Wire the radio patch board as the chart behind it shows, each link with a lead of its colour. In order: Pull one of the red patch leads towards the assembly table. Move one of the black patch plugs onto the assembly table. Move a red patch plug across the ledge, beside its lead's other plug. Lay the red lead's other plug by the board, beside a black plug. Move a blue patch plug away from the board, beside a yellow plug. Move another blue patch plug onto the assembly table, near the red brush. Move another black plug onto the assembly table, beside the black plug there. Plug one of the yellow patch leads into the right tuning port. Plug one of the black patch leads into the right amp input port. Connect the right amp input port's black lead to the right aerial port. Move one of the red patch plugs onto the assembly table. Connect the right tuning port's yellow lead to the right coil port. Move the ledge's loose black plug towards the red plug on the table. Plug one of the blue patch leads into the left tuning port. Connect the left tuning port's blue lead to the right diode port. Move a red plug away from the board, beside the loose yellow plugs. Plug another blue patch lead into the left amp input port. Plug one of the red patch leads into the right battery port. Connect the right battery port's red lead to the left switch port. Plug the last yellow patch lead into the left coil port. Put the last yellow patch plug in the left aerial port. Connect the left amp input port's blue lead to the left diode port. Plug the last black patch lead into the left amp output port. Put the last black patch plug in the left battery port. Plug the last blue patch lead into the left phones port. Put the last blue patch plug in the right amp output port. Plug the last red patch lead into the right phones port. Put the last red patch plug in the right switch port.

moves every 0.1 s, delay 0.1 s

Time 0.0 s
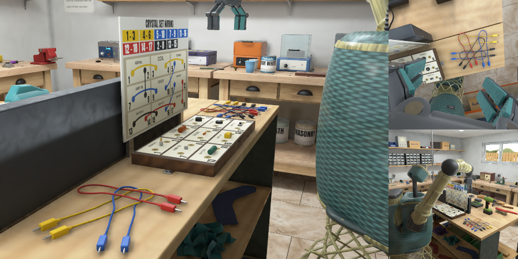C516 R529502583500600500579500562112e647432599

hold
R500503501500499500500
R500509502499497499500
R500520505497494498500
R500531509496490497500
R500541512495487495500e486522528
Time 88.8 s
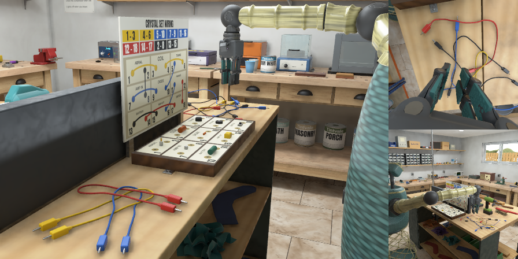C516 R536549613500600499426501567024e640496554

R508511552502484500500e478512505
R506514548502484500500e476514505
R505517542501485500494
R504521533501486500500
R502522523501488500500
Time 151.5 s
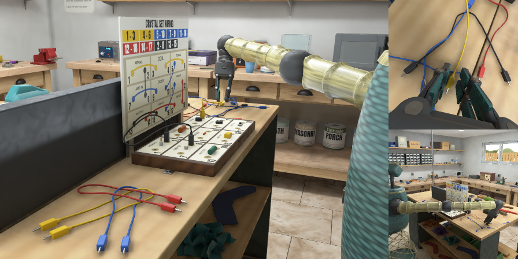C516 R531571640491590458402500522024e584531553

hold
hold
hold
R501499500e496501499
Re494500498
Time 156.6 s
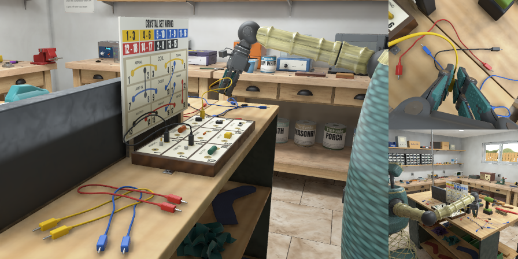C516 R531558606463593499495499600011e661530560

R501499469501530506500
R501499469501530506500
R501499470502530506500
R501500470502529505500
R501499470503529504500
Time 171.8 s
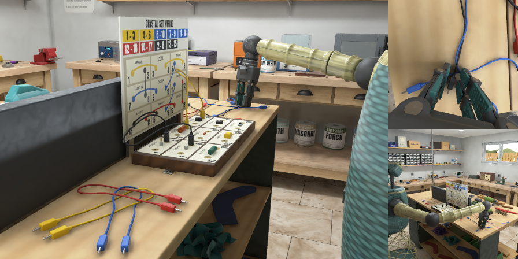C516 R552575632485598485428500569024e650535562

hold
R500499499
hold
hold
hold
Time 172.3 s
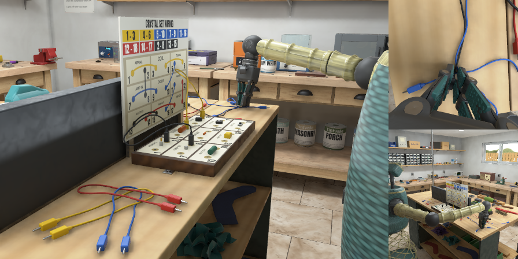C516 R552575632485598485428500569011e650535562

hold
R499495499
R498492499500499500500
R494487501500496500500e490499501
R489484503500492500500
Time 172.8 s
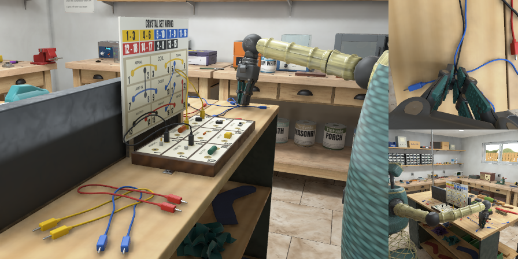C516 R552572633485598484426500567011e648535562

R482486505500487500500
R476489506501481500500
R473493506501476499500
R471498505501473499500
R472502504501473500500e453499499
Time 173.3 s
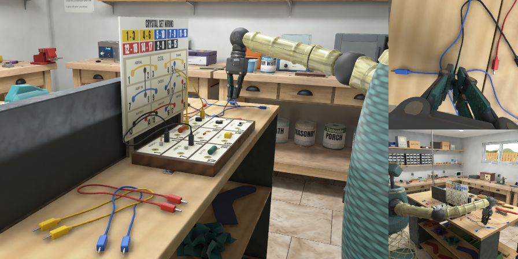C516 R541567636491598480408500540011e632531563

R474505503501474500500e458502496
R480510502501478500500
R484513501501484500500
R489511500500490500500
R494509499500495500500
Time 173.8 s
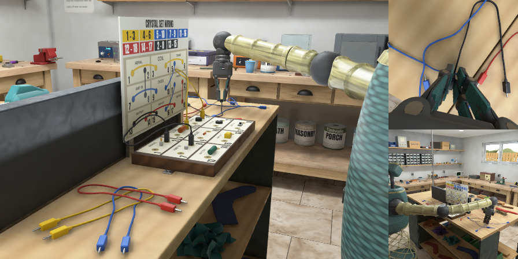C516 R530572637499598479400499502011e612531561

R498506499501498500500
R500504499
hold
hold
hold
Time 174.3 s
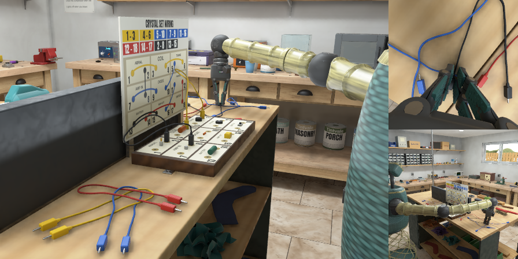C516 R528575637500598480400500499011e610533561

hold
hold
R499499499500500500513
hold
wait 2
R500499500
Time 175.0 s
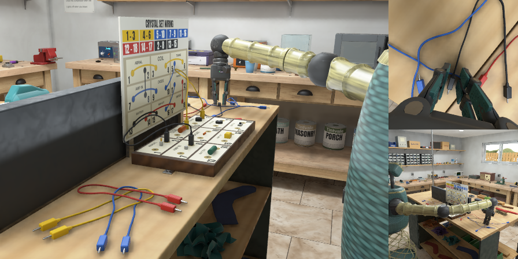C516 R528575637500598479400500499024e610533561

R500495500
R500490501
R500484502
R500480503
R499482502
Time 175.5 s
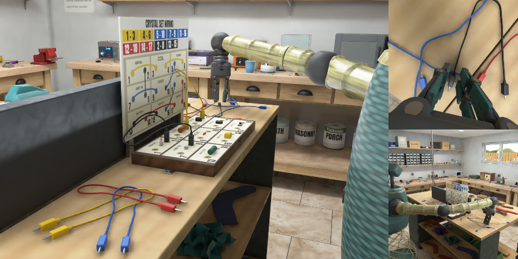C516 R529571638500598479400499499024e608531560

R500488502
R500494501
R500497500
hold
hold
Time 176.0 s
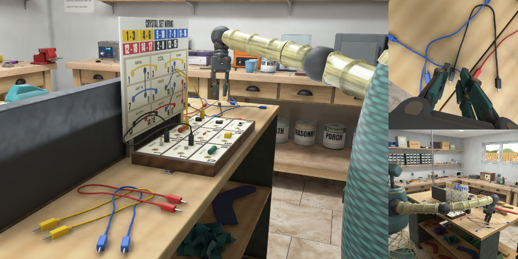C516 R529566639500598479400499499024e605528560

R499499497500503500500
R499499494500508500500
R498498490500514500500e517506504
R498498487499520500500e522508504
R497498484499526500500e528506504
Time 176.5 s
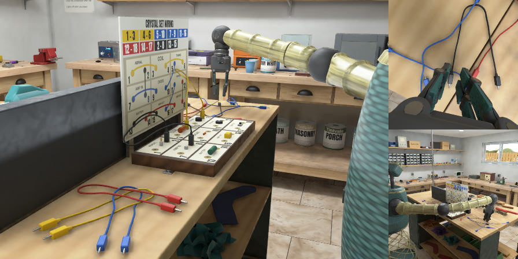C516 R528566636497598480401500514024e610529561

R496498482499529500500e531505503
R496497480499531501500e533505503
R496497480499531501500e530505503
R496497480499531501500
R495498480499531501500
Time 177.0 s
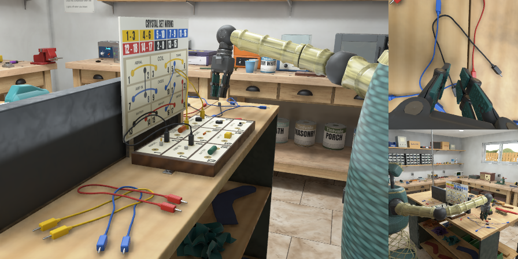C516 R526565627486598484423500564024e625531563

R496498481499531500500
R496497481499531500500e522503499
R496497480500531501500e520504500
R496498481500530501500
R496497481499530501500
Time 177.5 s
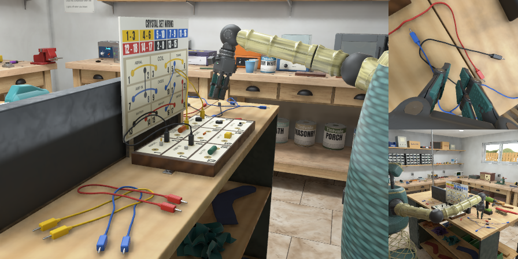C516 R524564615478597495475499597024e640532563

R496497481499531501500
R496498481500531501500e512500499
R496498480500531501500e510500499
R496498481499531500500e506499499
R496497481499531500500e503497499
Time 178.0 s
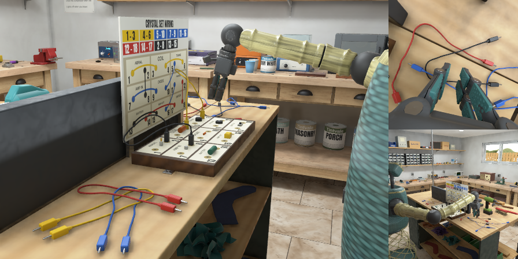C516 R522563606477597507527499596024e646531562

R496497481500531500500e502497499
R497497481500530500500e498497500
R496497480500531501500e497495500
R496498480500531501500e495495500
R496498481500531500500e490497501
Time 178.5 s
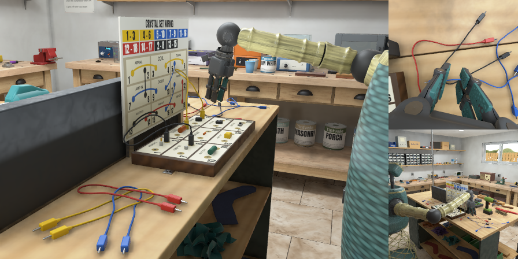C516 R520562595484597520579500562024e646529562

R496498481500530500500
R497499481500531500500
R498501482500531500500
R497502484500531500500e483499501
R497505486500530500500
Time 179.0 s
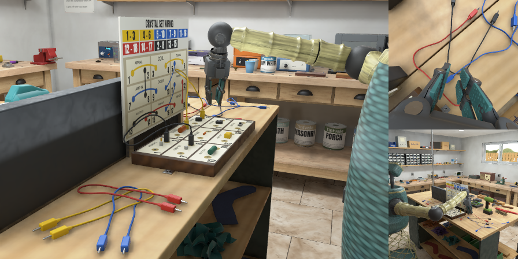C516 R519562586497597526600501509024e639527562

R498508488500527500500
R499507490500523500500
R499505493500517500500
R499503496500511499500
hold
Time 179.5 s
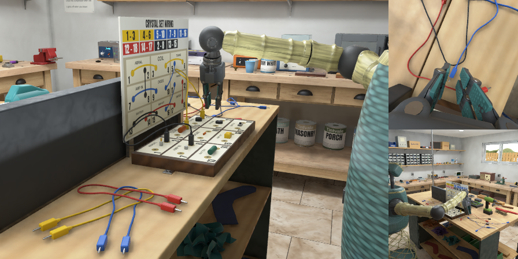C516 R518565582507597525596500472024e633526562

R500500498500501500500
R500499499
hold
hold
hold
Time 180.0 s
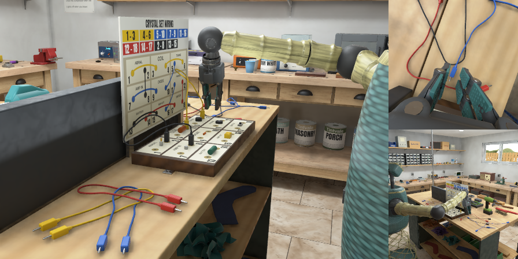C516 R518566582507597525596500471024e633526562

R501502500503500499500e498505501
R502504502507500498500e499505501
R502509505511500496500e498501500
R503512507514501496500
R503513507512501496500
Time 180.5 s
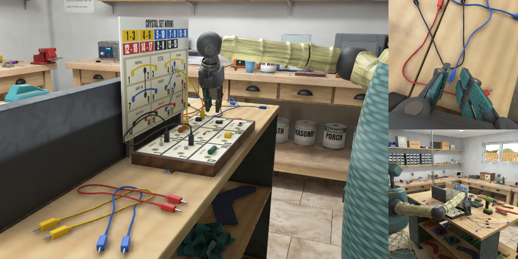C516 R519569584512592539596500470024e632527562

R503512507507500498500
R502510505503500499500
R502507503
hold
hold
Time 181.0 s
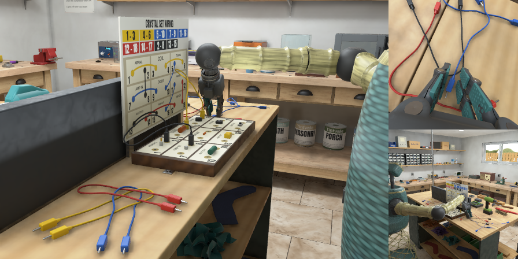C516 R520574586514588545595500470024e633528562

R500499499500500500476
hold
hold
hold
hold
hold
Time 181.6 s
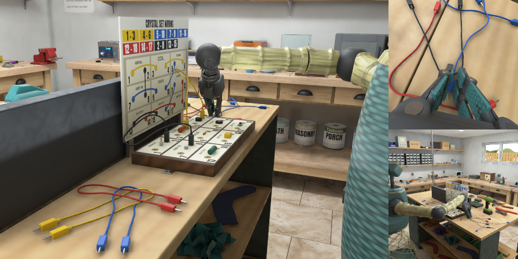C516 R520574586514588545595500470011e633528562

R500496499495500502500
R500491498489500504500
R500488497482500506500e508503500
R500489495477499507500e510505500
R502496493477500508500e512507500
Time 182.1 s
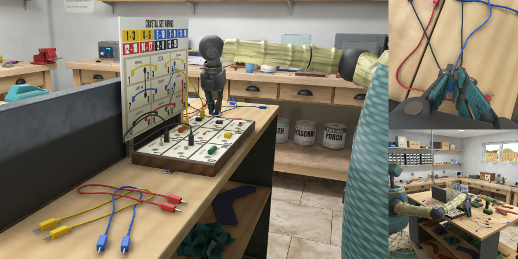C516 R520570585508596526595500470011e635528562

R504503491480500507506e513509500
R504511492486500504500e511511500
R502516495492500502500e504511501
R500516498e502508501
R500512499
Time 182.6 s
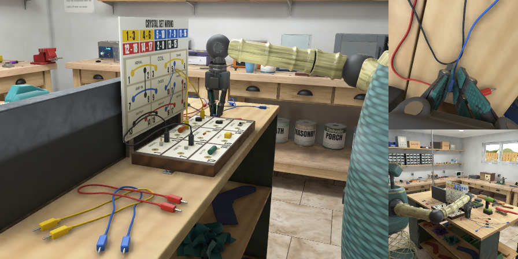C516 R522575582500600500596500470012e639534563

hold
R500508500
R500505501
R500503501
R500502501
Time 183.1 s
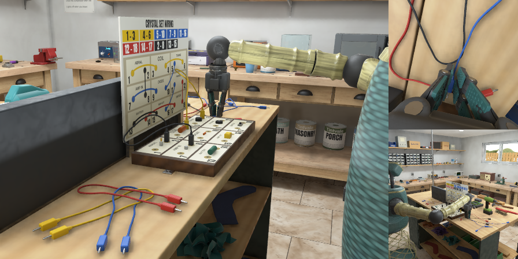C516 R522575582499600499596500470011e640534563

hold
hold
R500498500501500500490
R500493500502499499500
R501485497506497498500
R500480494511494497500
